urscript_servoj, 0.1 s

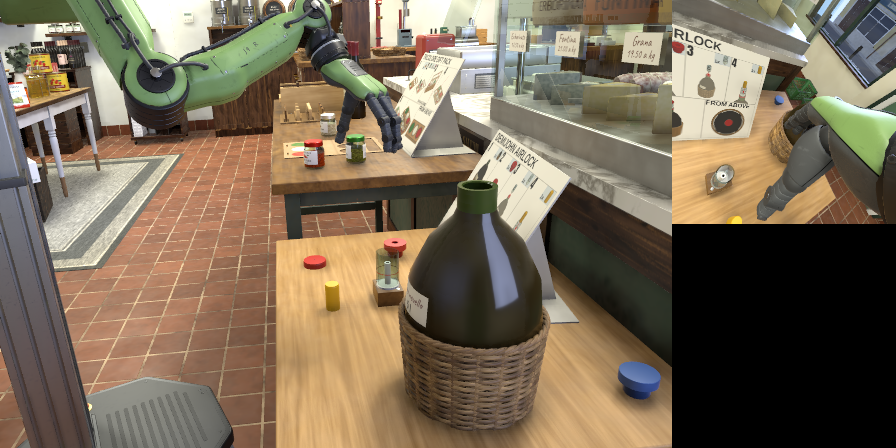R joints 10 34 106 -100 66, 472 -421 320, 0 0 -100, 39 -92 0, 96, tips 15 -12 123, 21 106 124, 4 106 125, -13 107 122. Torso joints 839. Base. Camera -8 -1211 510, 43 83 -35, 88 -48 -5
servoj([0.1695, 0.5870, 1.8462, -1.7473, 1.1445])
rq_move(0)
set_thumb([0.015, -0.012, 0.123])
set_index([0.021, 0.106, 0.124])
set_middle([0.004, 0.106, 0.125])
set_ring([-0.013, 0.107, 0.122])
set_torso([0.839])
set_base([0.000, 0.000, 0.0000])

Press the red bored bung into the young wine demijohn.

servoj([0.1685, 0.5863, 1.8487, -1.7506, 1.1451])
set_torso([0.812])
set_base([0.000, 0.000, -0.0002])
